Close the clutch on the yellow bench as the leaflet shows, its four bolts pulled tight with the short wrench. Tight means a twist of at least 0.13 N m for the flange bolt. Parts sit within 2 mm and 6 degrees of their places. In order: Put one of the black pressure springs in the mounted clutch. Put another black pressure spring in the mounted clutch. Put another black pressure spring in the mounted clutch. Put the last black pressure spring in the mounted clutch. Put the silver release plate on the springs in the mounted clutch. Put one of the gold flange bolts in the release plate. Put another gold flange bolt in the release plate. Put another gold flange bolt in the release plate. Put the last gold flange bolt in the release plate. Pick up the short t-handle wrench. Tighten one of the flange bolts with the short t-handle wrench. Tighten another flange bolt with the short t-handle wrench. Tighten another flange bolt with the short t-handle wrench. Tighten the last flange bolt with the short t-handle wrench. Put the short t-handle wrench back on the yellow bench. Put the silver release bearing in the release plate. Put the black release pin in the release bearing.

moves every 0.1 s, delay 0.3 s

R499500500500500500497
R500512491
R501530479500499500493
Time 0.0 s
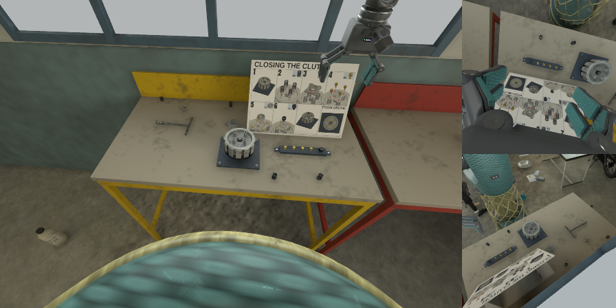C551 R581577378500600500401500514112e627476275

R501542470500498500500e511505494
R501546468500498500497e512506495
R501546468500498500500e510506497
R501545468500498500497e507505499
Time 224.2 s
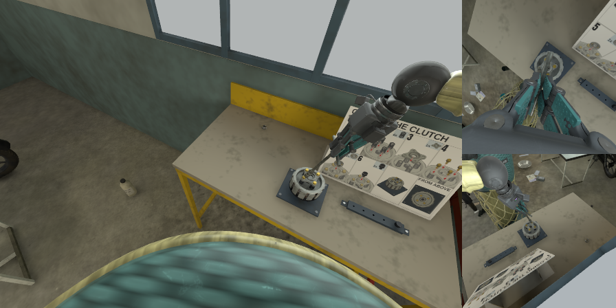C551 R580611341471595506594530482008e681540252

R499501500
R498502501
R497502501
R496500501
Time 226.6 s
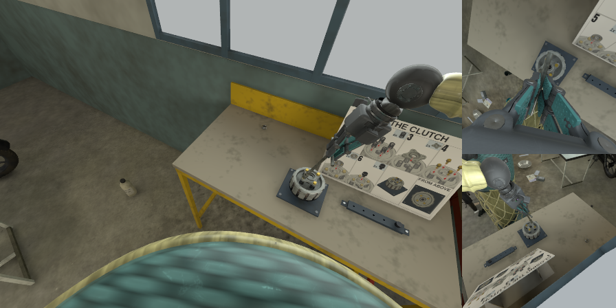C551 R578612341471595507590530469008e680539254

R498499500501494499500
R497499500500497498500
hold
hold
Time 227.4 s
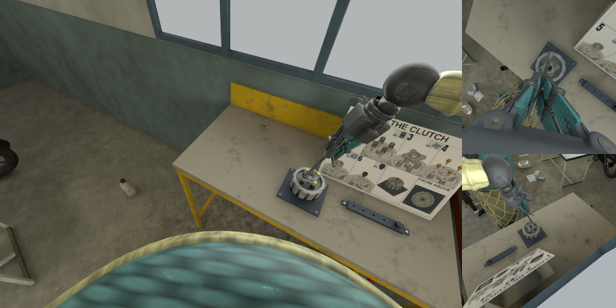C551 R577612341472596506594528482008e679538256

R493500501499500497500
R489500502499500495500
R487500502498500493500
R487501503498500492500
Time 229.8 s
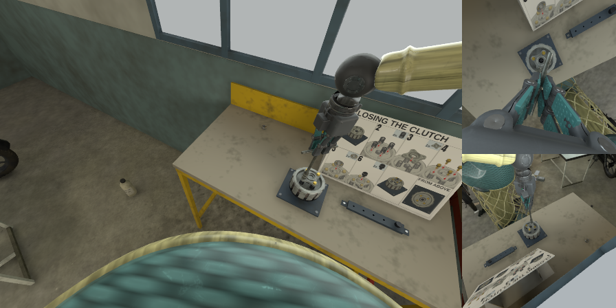C551 R568612343500600500516500401008e658510277

R499502500500553500500e484480500
R499502499500554500500
R499502499500554500500e481477499
R500502500500553500500
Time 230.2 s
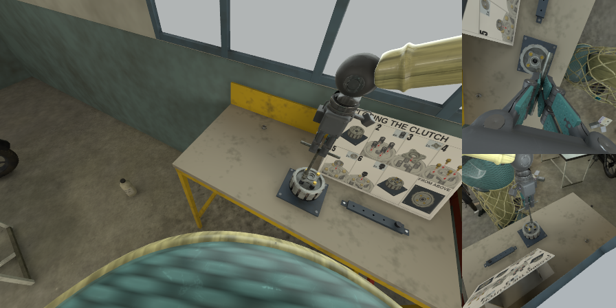C551 R568612343499600500441499420008e652501276

R500502500499553500500e476475500
R499502500499554501500
R499502499499554500500e469473500
R500502499499553500500e467473500
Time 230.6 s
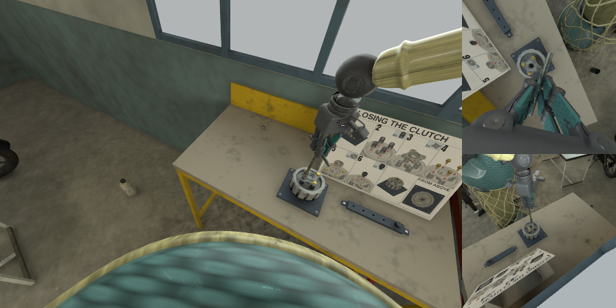C551 R568613343500600501401500486008e644491275

R500502499499553500500e464473501
R499502499499553500500e461473501
R499502499500553500500e457473501
R499502499500554500500e454474501
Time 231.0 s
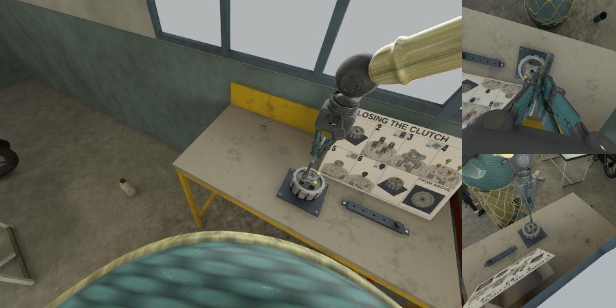C551 R568612343500600500422499562008e632479274

R499502499500554500500e450476502
R499502499500549499510e451479503
R500502499500531498507
hold
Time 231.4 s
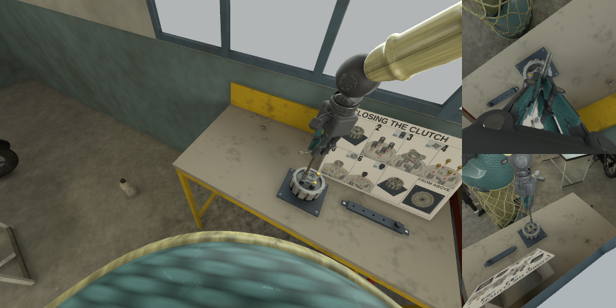C551 R568613343499600500490500600008e614468274

hold
R500498500500499500540
R500490500500492500540
R499483500500482500540e524504486
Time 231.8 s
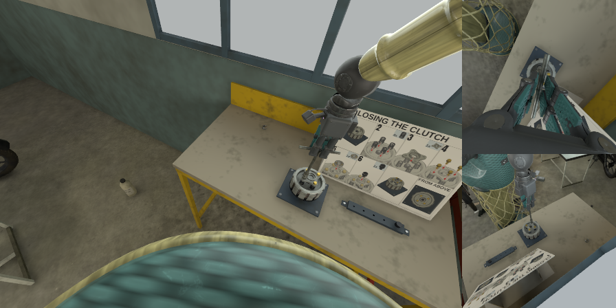C551 R568613343500600500528500596015e601462274

R500487500500466500540e538513489
R501496500500452500500e546522497
R501501501500446500500e549527501
R500501501500445500500e547529502
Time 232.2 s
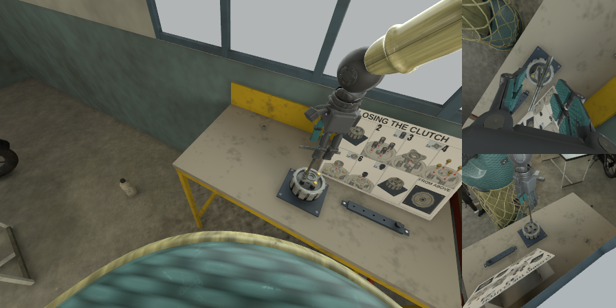C551 R568608343500600501508499600061e606463271

R499500500500445500500e544531503
R499499499500445500500e540531503
R500500500500445499500e535531503
R500501501500445499500
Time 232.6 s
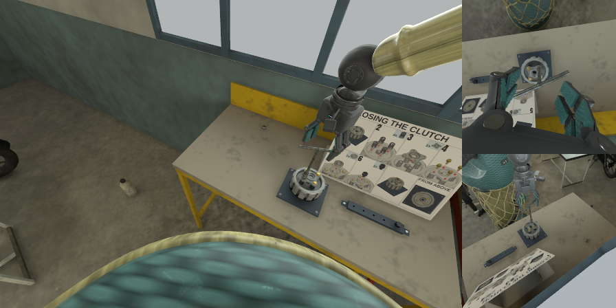C551 R568608343500600501433499574076e626473270

R499501500499446500500e528529504
R499500500499445500500e527529504
R500500500500445500500e524527503
R500500500500445500500
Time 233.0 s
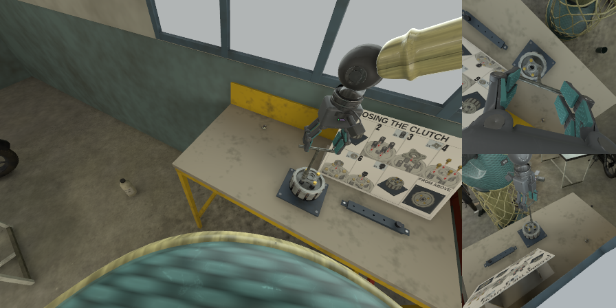C551 R568608343500600500400500500076e641486271

R499500500500446500500e517523503
R499500500500447500500e516524503
R499500500500448500500
R500500500500448500500e512519503
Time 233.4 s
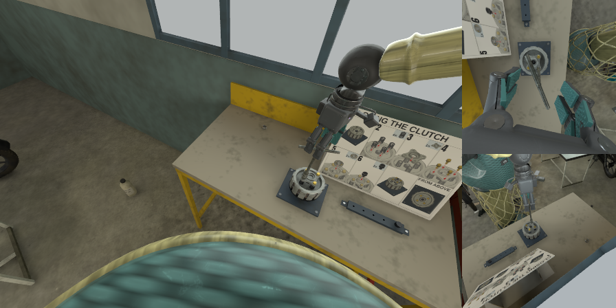C551 R568608343500600500433500426076e651498273

R500500500500448499500e512520504
R499501500500448499500
R499500500500448500500e509516502
R499500500500447500500
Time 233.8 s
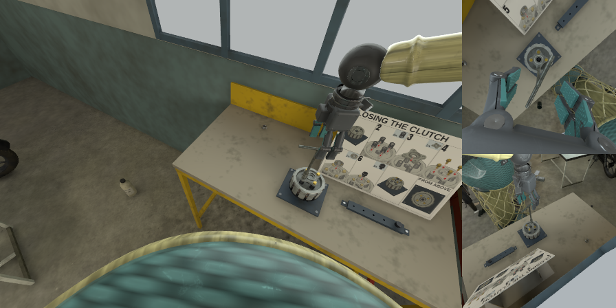C551 R568608343500600500505500400076e657507275

R500500499500448500500e508516502
R500500500500448500500
R500500500499447499500e507515503
R499500500500448499500
